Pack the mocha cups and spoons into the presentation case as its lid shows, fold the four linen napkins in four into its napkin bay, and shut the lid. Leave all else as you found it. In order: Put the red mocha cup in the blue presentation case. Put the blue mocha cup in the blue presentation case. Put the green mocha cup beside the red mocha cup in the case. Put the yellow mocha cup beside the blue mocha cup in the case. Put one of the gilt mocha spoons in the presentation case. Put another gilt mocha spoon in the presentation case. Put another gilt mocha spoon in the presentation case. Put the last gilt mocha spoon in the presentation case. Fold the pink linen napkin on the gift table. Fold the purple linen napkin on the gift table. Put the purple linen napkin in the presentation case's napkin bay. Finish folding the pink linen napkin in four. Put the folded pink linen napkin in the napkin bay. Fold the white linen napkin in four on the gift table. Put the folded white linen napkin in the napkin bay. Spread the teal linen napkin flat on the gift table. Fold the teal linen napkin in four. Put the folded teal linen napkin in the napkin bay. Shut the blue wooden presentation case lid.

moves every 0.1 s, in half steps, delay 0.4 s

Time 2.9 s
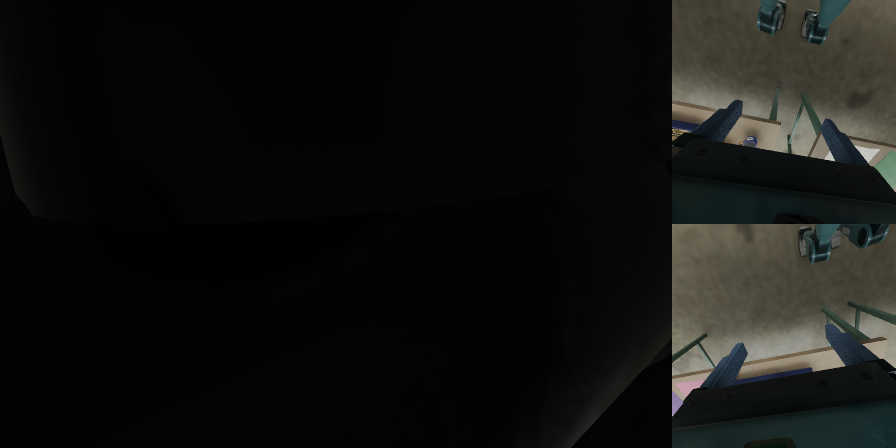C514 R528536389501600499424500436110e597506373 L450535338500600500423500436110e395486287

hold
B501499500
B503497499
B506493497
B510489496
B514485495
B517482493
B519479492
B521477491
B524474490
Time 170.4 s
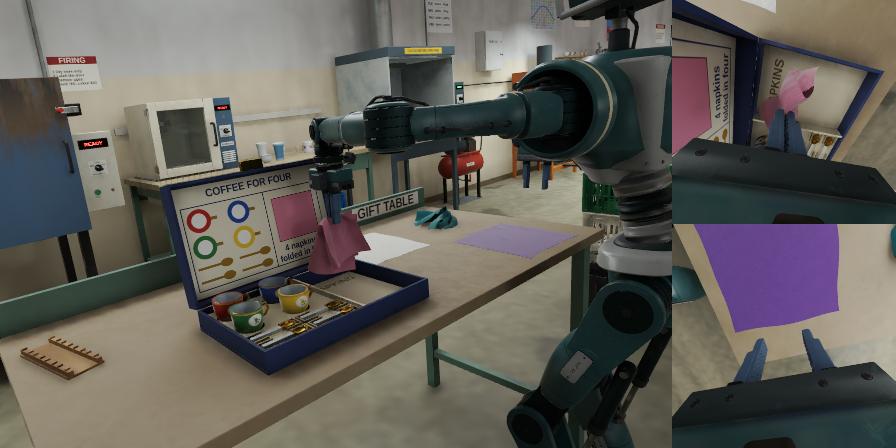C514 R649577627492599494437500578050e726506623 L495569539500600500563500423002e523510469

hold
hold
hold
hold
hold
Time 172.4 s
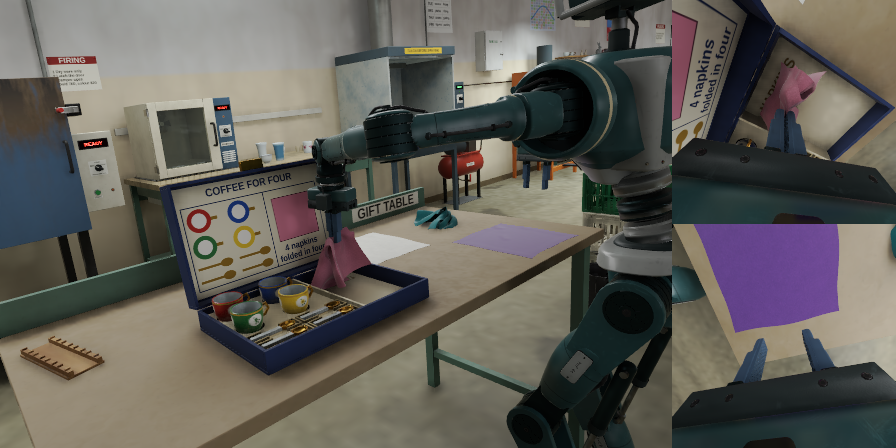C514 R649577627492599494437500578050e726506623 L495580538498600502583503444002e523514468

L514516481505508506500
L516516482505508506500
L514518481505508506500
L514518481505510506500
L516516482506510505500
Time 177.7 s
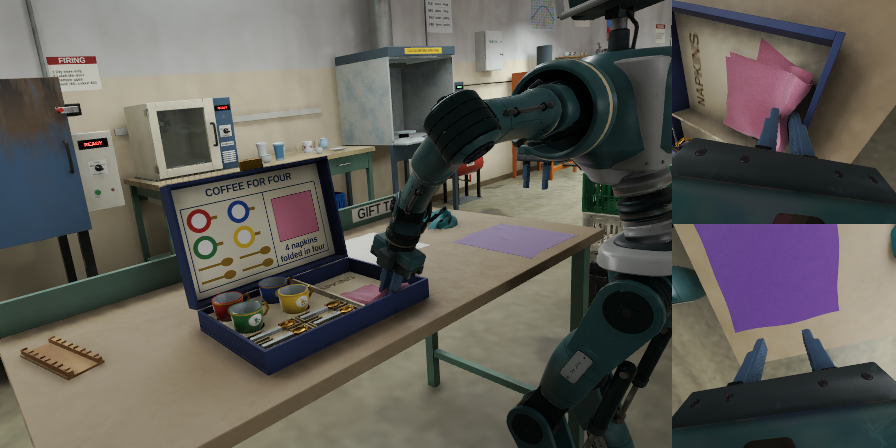C514 R649577627492599494437500578050e726506623 L521602506477593528559536428015e544510428

L485478514492500494524
L475490524489500492500
L467498531488500489500
L467500535487500488500
L464500535486500489500
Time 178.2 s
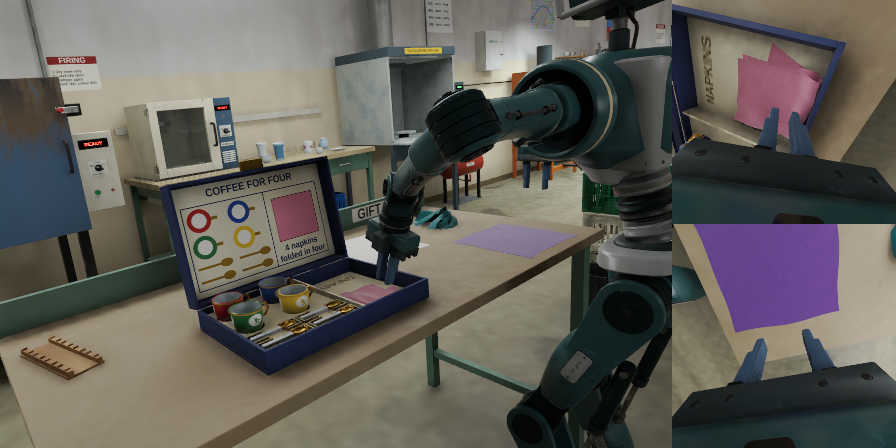C514 R649577627492599494437500578050e726506623 L520594507481596523561529426015e545510427

L464502535486500489500e460512558
L464502535488500489500e464508563
L464500535488500489500
L469502532487500490500
L477500525490500493500
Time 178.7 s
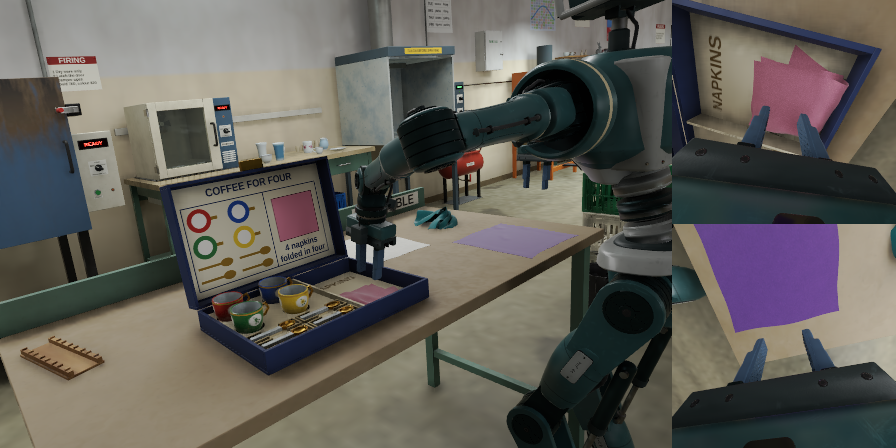C514 R649577627492599494437500578050e726506623 L511593515491599511563514424039e535514439

L485500517495500496500
L492500507498500499500
hold
hold
L500506500498500499492
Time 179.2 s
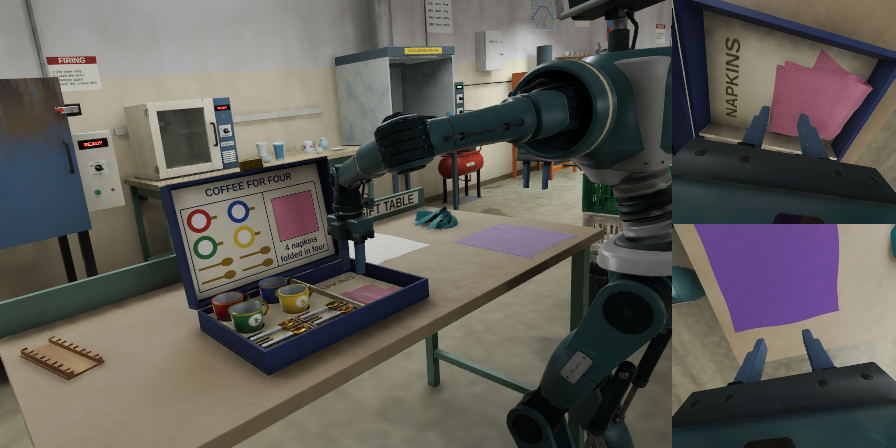C514 R649577627492599494437500578050e727506623 L503594523500600500564500423039e528516454

L497514500
L496524502497500498500
L495532504495500496500
L494536505495500496500
L495538504495500496500
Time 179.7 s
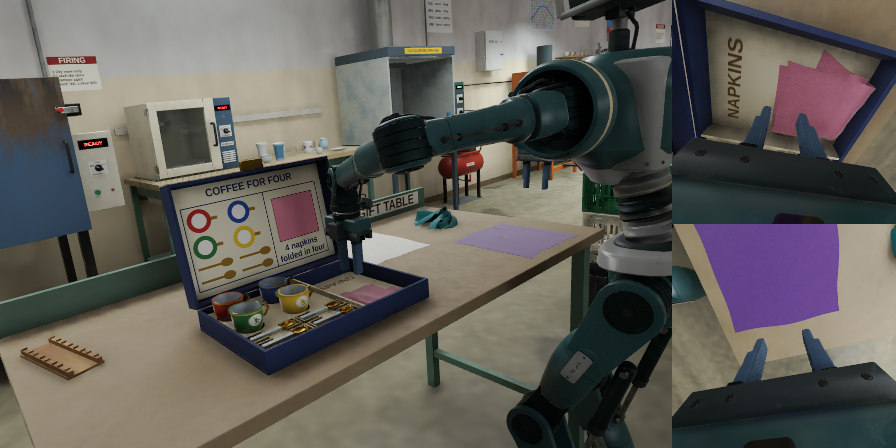C514 R649577627492599494437500578050e727506623 L503595524501600499563499423032e527517456

L496532502
L499528502
L499522502
L499520502
L498514499
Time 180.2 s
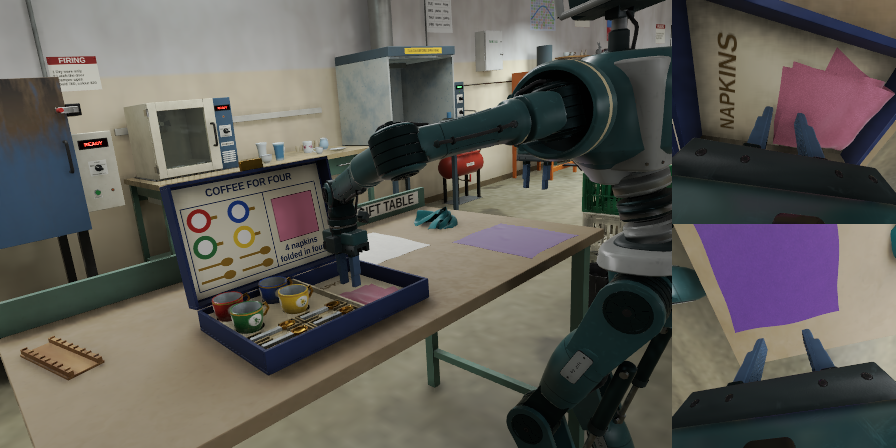C514 R649577627492599494437500578050e727506623 L501603525504600495563494423031e525520462

L500510500
hold
hold
L500506500
L500508500500500500496
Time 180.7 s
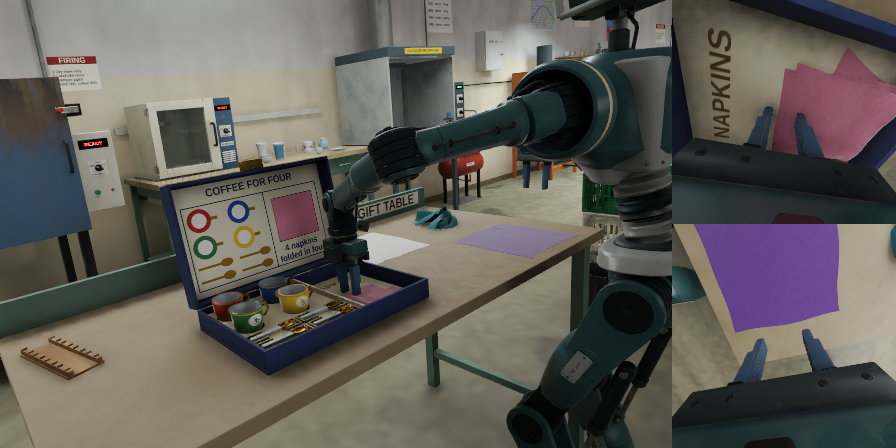C514 R649577627492599494437500578050e727506623 L501608525504600495563494423031e525522464

hold
L501508498498500499494
hold
L501508498500500500492
hold
L502508497498502499494
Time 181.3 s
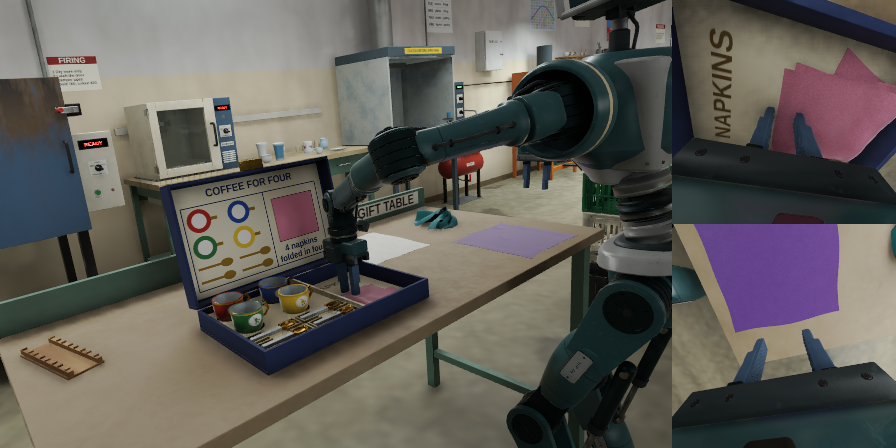C514 R649577627492599494437500578050e727506623 L501608525503600496564494423024e525522464

hold
L502508497500500500494
hold
L502508497498500499497
hold
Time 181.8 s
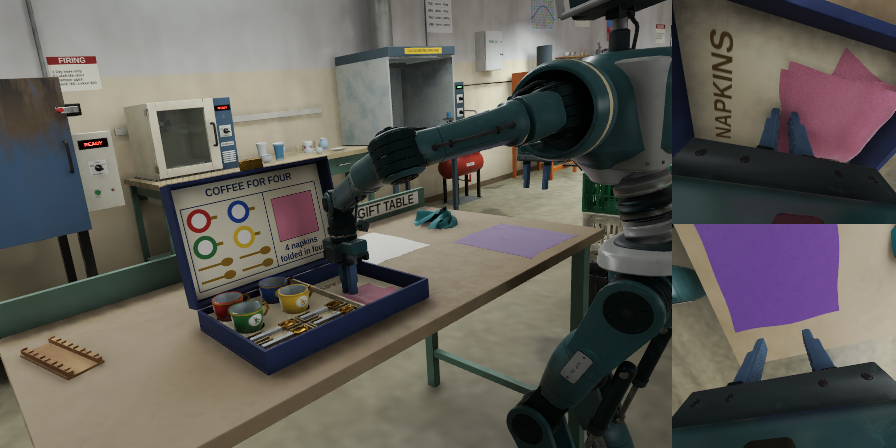C514 R649577627492599494437500578050e727506623 L501608525504600495563494423013e525522464

L502510497
hold
L502510497500500500497
hold
hold
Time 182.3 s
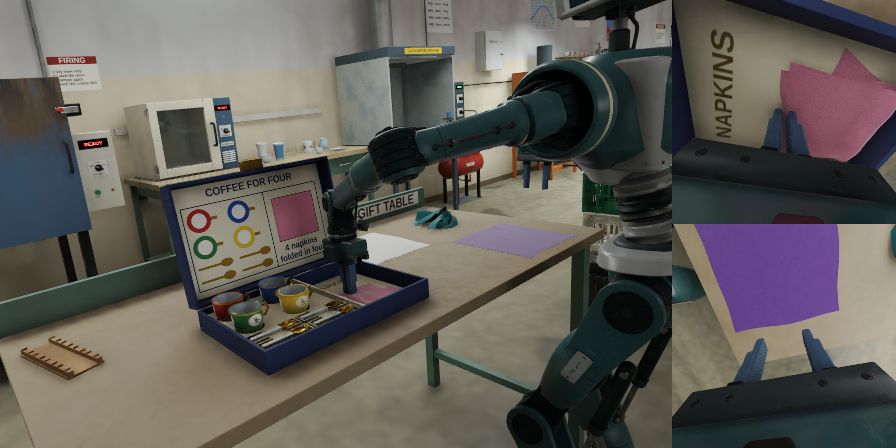C514 R649577627492599494437500578050e727506623 L501608525504600495563494423006e525522464

hold
L502510497498500499497
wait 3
L502510497
L502508497500500500500
L501504498
L500500500502500501500
L499496502
L498494503502500501500
L496492505502500501500
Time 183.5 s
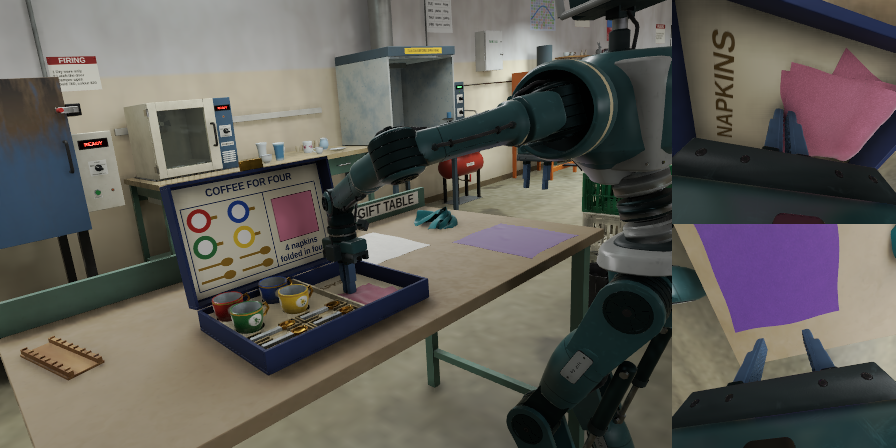C514 R649577627492599494437500578050e727506623 L501608525503600495564494423005e525522464

L496492505502500501500
L498492503502500501492
L499494502
hold
hold
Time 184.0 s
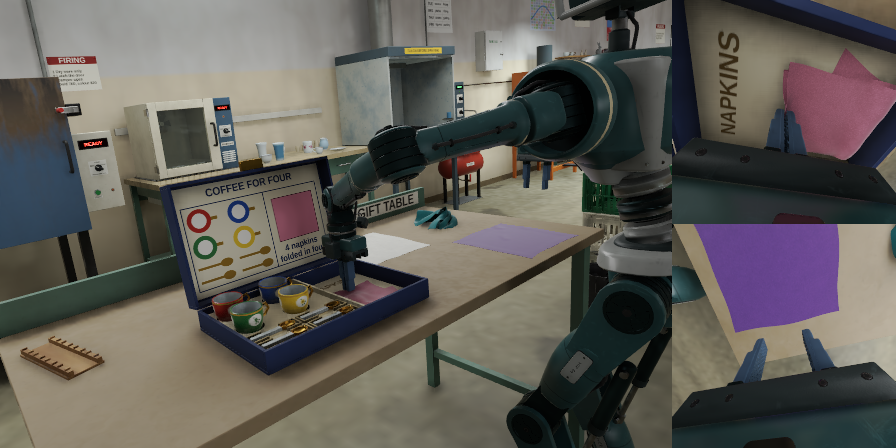C514 R649577627492599494437500578050e727506623 L500606526502600497564496423002e525521464

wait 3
L500496500
L503490500
L505480496
L508470496502500501500
L509466494
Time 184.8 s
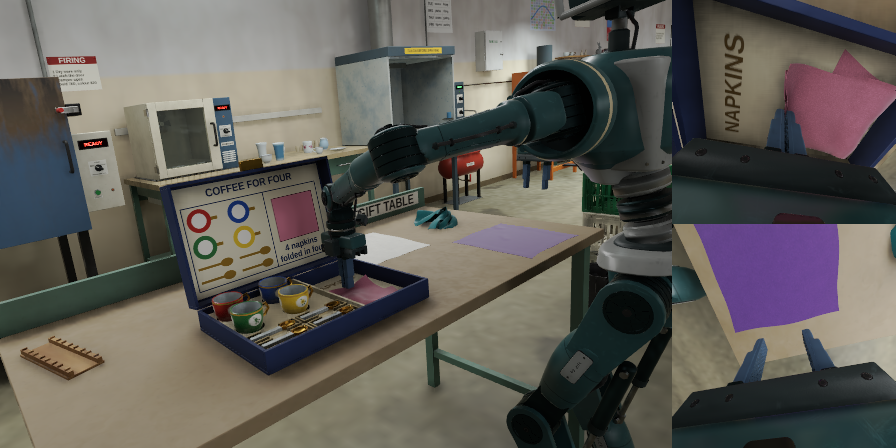C514 R649577627492599494437500578050e727506623 L500605526502600497564497423002e525521463

L509466494
L509464494
L509464494500500500500
L509466494502500501500
L509466494
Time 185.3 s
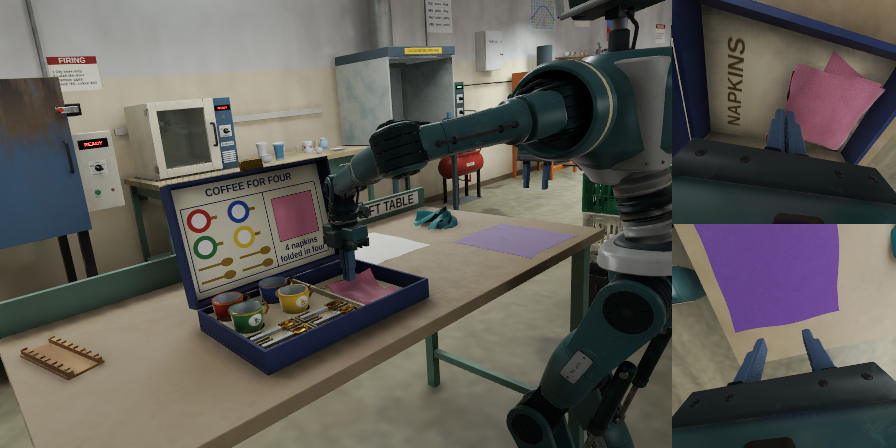C514 R649577627492599494437500578050e727506623 L501599526501600498564498423002e526519460

L509464494
L509464494
L508464496502500501500
L506462495
L507460498
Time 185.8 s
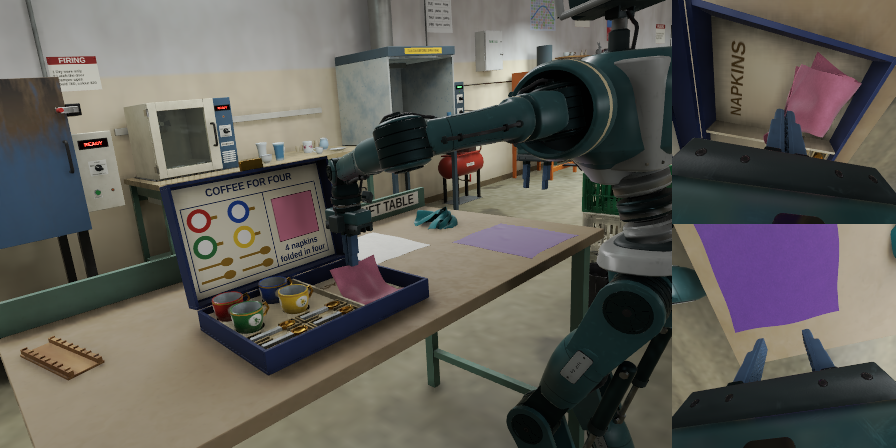C514 R649577627492599494437500578050e727506623 L503589524500600499564499423002e527516455

L503458500
L502456501
L502454501
L502454501
L502452501e498486499
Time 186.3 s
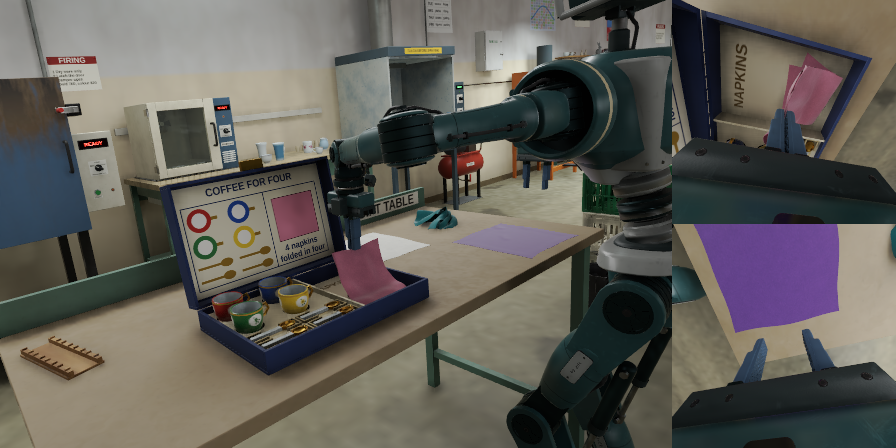C514 R649577627492599494437500578050e727506623 L505579523500600500564500423002e528514452

L502454501e499486502
L499454504e501488506
L497456508e497492508
L494456511e496488512
L492456511
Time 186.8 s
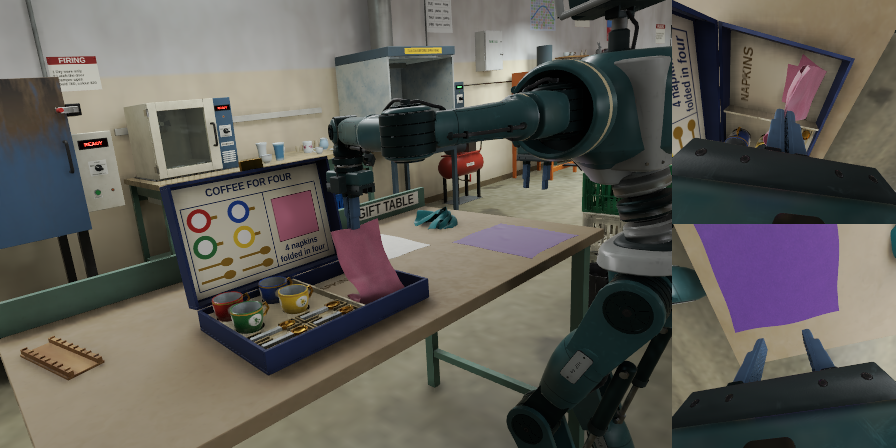C514 R649577627492599494437500578050e726505623 L506567523500600500564500423002e529511451

L490456513
L490458513
L490458513
L490458513
L492460511501500498500
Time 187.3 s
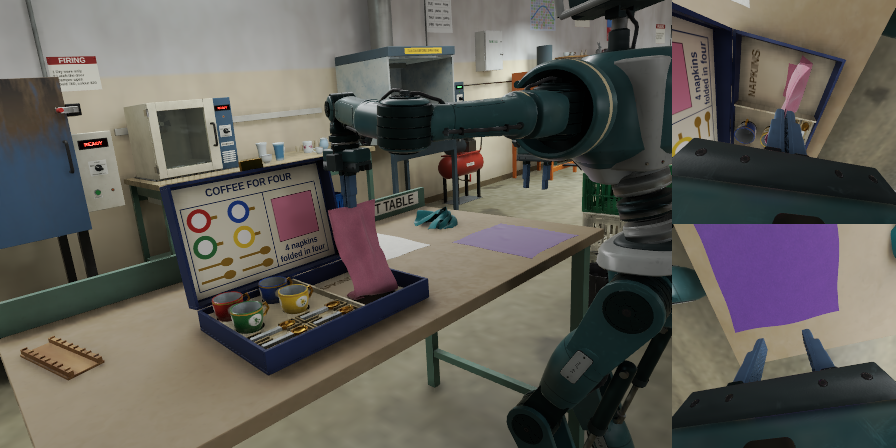C514 R649577627492599494437500578050e726505623 L505555525500600500564500423002e528508454

L494470508
L496482505
L498492503
hold
hold
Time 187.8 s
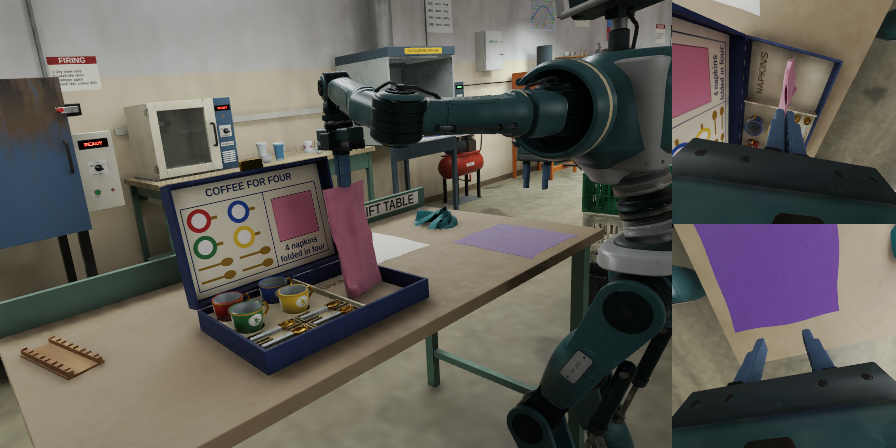C514 R649577627492599494437500578050e726505623 L502544529500600500564500423002e526505459

hold
hold
hold
hold
hold
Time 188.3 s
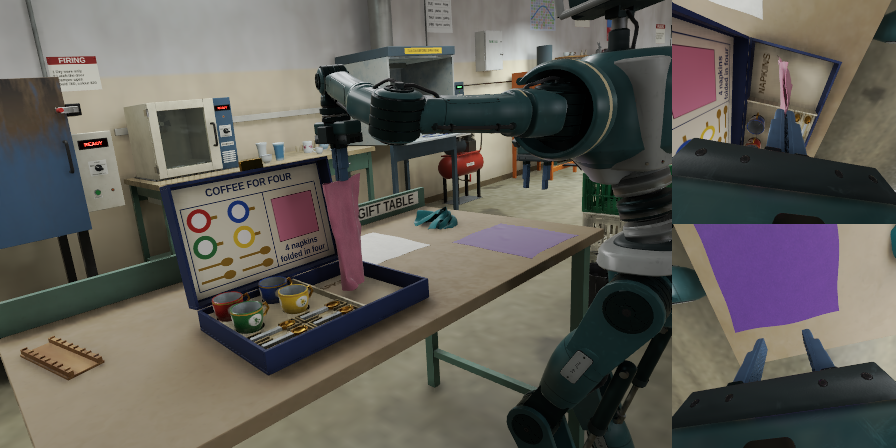C514 R649577627492599494437500578050e726505623 L501541529500600500564500423002e526505460

hold
hold
hold
hold
hold
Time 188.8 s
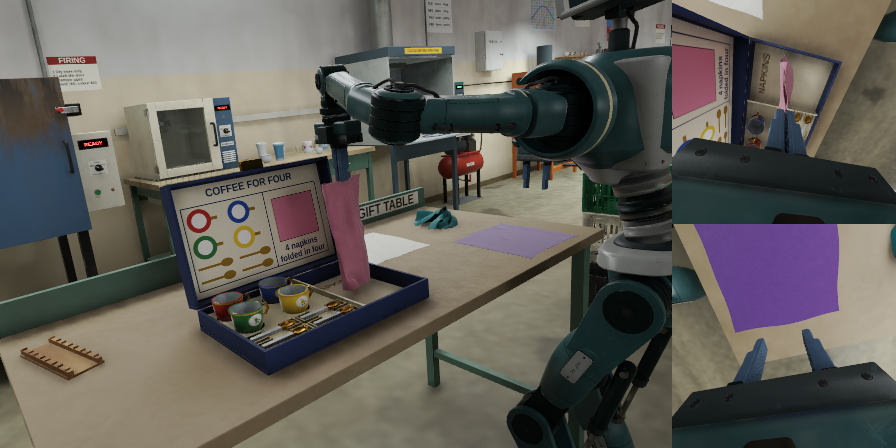C514 R649577627492599494437500578050e726505623 L501541529500600500564500423002e526505460

hold
hold
hold
hold
hold
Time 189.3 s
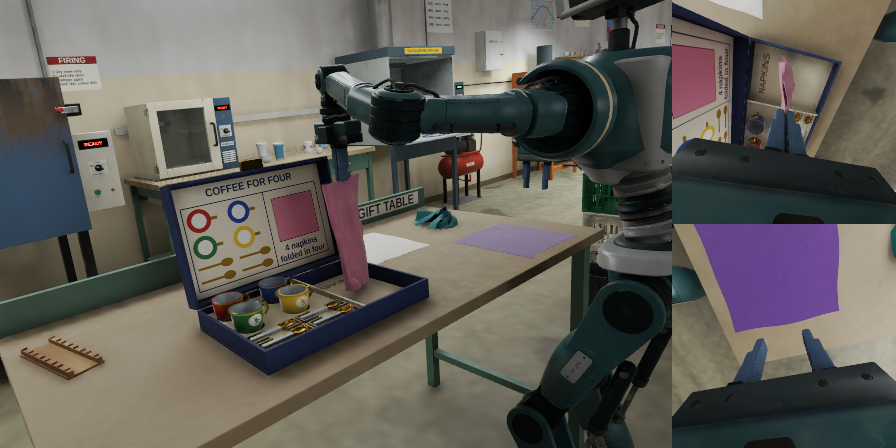C514 R649577627492599494437500578050e726505623 L501541529500600500564500423002e526505460

hold
hold
hold
hold
hold
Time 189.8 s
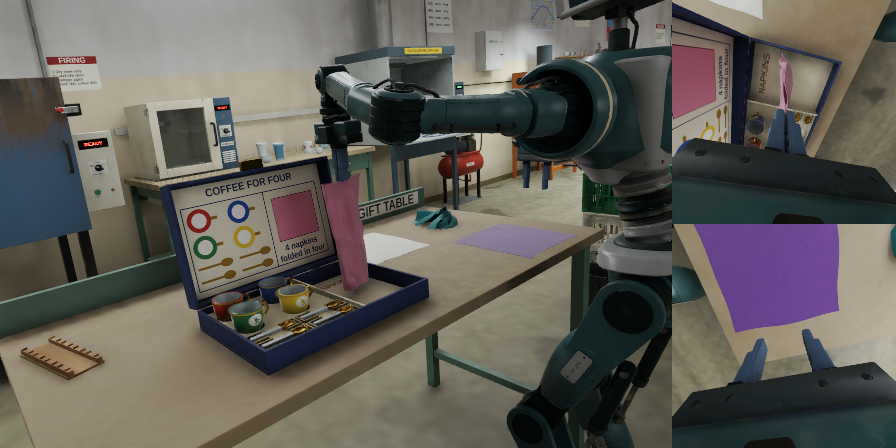C514 R649577627492599494437500578050e726505623 L501541529500600500564500423002e526505460

hold
L501504498
L504508495
L507514490502500501500
L512518487
L512520484503500502500
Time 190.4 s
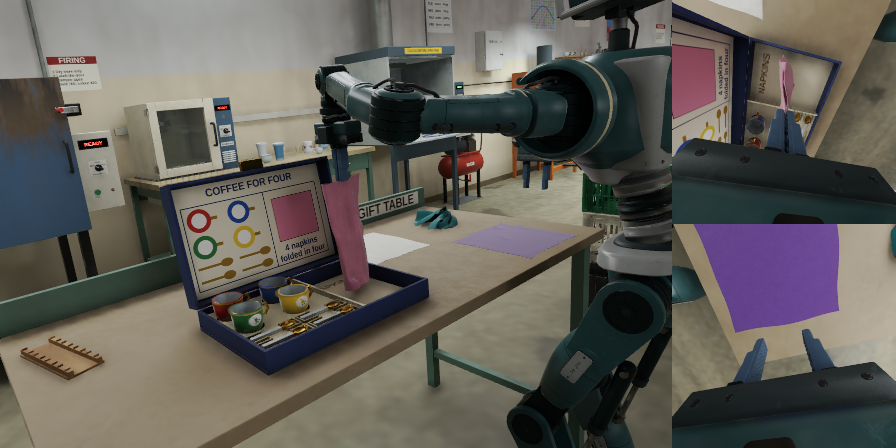C514 R649577627492599494437500578050e726505623 L501541529500600500564500423002e526505460

L512522484
L512522484503500502500
L515522483
L515520483502500501500
L516520482502500501500
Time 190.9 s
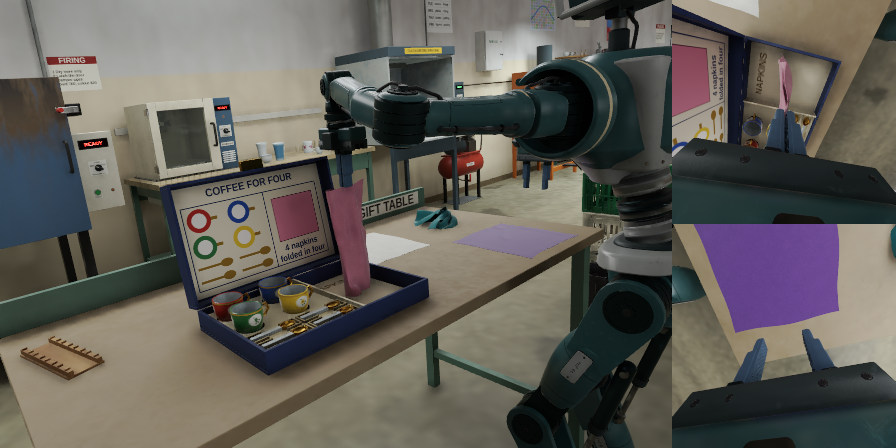C514 R649577627492599494437500578050e726505623 L504545527499600501564502423002e527506456

L516520482503500502500
L513520482503500502500
L513520482503500502500
L515520483
L515520483502500501500
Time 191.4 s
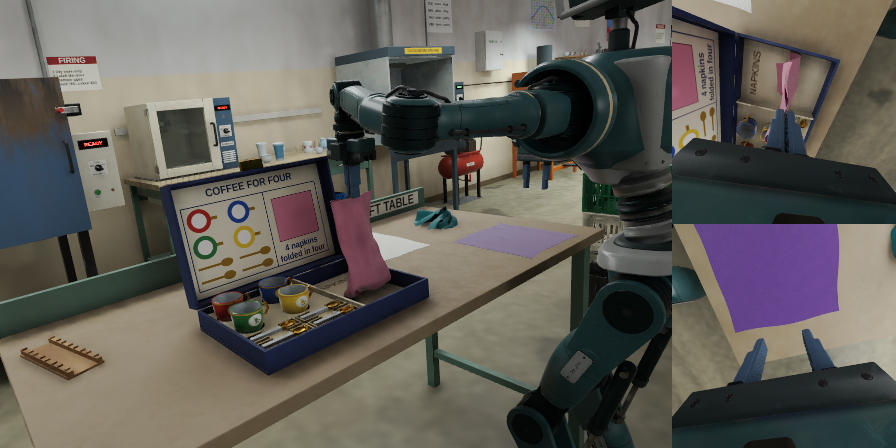C514 R649577627492599494437500578050e726505623 L507551522497600503564504423002e530508449

L514520481503500502500
L514520481
L513520482502500501500
L515520483502500501500
L515522483
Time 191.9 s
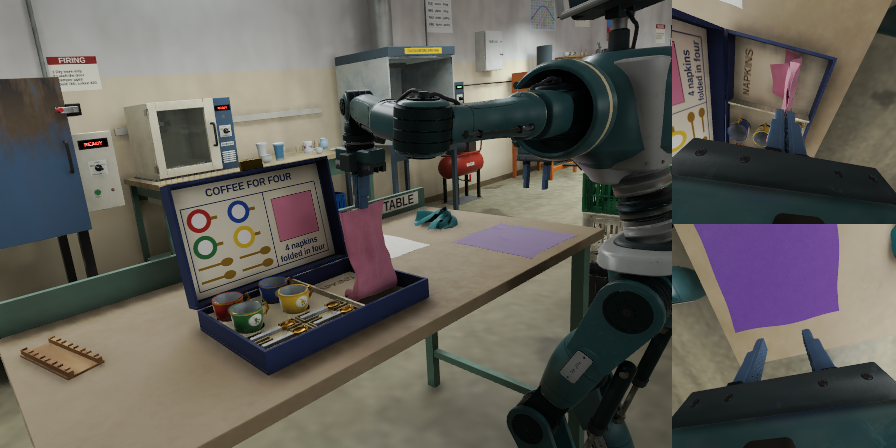C514 R649577627492599494437500578050e726505623 L511556518495600506563507423002e533510442

L513522482
L513522482
L515522483
L515522483
L515522483
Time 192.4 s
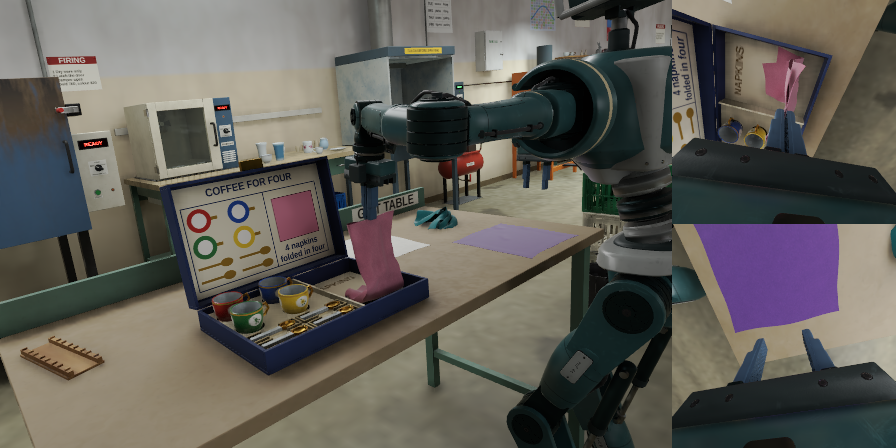C514 R649577627492599494437500578050e726505623 L515562513494599508563510423002e538510436

L513522482
L513520482
L513520482
L515522483
L513524485498500499500
